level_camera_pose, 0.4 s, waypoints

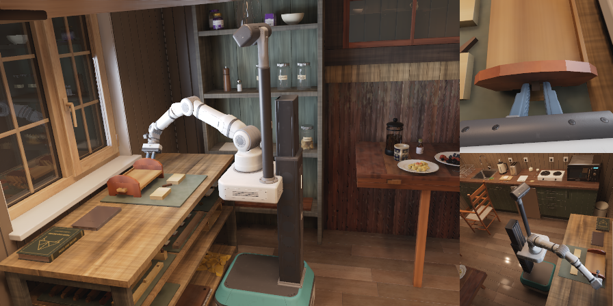R -536 751 2213, -17 79 -58, -96 0 28, 21. Base. Camera 839, -2 31 95, 100 7 0
R366688803483579442404500528021 B500500500

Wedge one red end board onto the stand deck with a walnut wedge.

R366684803489592463404500528008 B500500499
